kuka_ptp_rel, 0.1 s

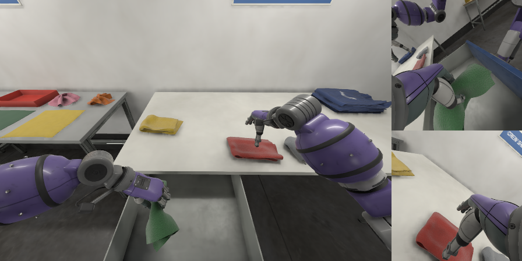R joints 67 43 -29 110 34 -81 35, 587 -232 938, 14 0 -99, 99 1 14, 96, tips 15 -12 123, 21 104 125, 4 106 125, -13 107 122. L joints 80 66 -75 124 90 -51 -43, 354 135 822, 0 -1 -100, 0 100 -1, 14, tips 23 -36 123, 20 -66 125, 4 -64 124, -12 -61 122. Torso joints 400. Base. Head 0 40. Camera 181 0 1290, 76 0 -65, 0 -100 0

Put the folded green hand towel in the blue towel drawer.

L: PTP_REL {A1 -1.28, A2 -0.59, A3 -0.51, A4 -1.27, A5 -0.73, A6 1.09, A7 -1.07}
L: GRIP(0.1)
